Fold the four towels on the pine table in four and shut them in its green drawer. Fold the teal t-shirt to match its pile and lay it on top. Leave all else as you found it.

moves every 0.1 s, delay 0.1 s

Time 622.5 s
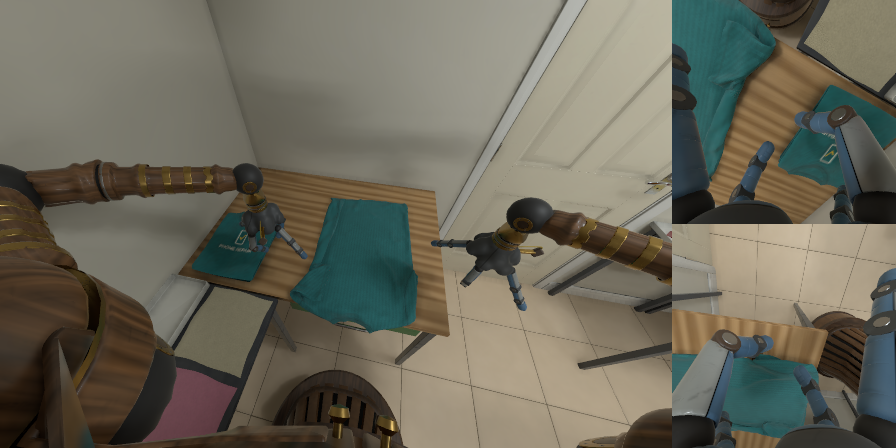C549 R609662337500600500422500437050t500465679i644500659m500535679r354500658e668570253 L439662372501600500448500415050t500535679i646500658m500465679r356500660e351562321 E511549

R503498500500501500500 L497498501
hold
hold
L500500499
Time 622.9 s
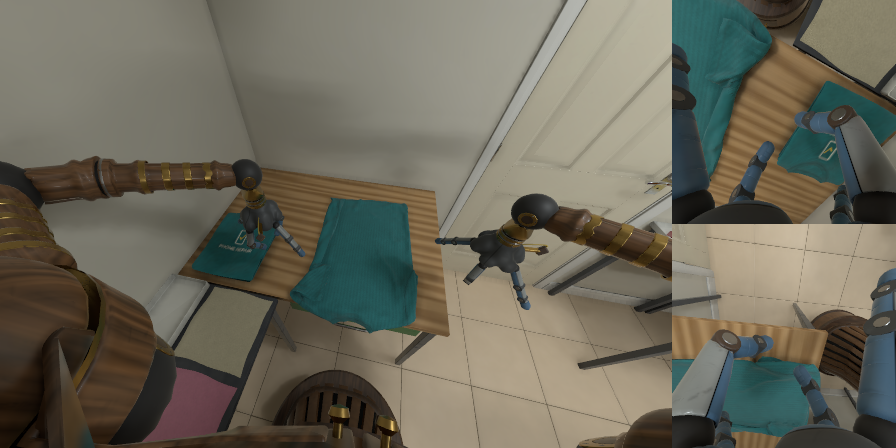C549 R610661337500600500422500438050t500465679i644500659m500535679r354500658e668570253 L438661372500600500448500415050t500535679i646500658m500465679r356500660e351562321 E511549

hold
R497500499500501500500t500497500m500503500 L501500498500502500500
R493502499500504500500 L503502497500505500500
R488505500500508500500 L506504495500509500500
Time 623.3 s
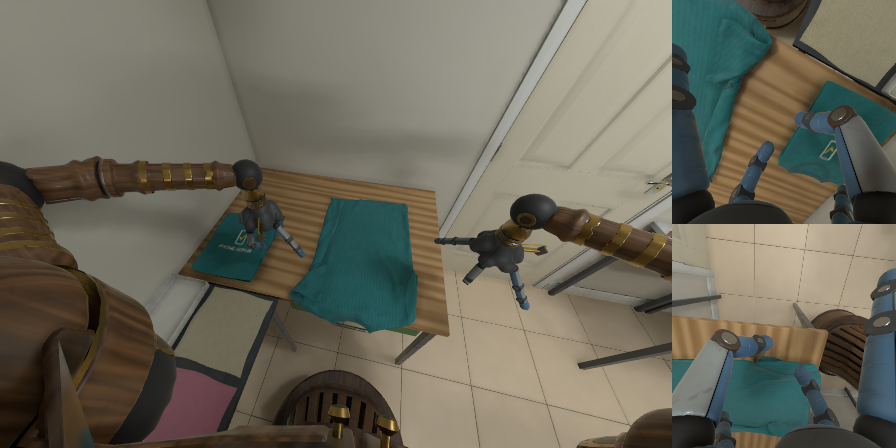C549 R608662337500600500420500440054t500463679i644500659m500537679r354500658e668571254 L439662372500600500445500417050t500535679i646500658m500465679r356500660e352562321 E511549

R483507501500511500500 L508505494500513500500e505499507
R480508501500513500500 L510505493500515500500
R479508501500514500500 L511505492500516500500
R480509500500514500500 L510506491500516500500
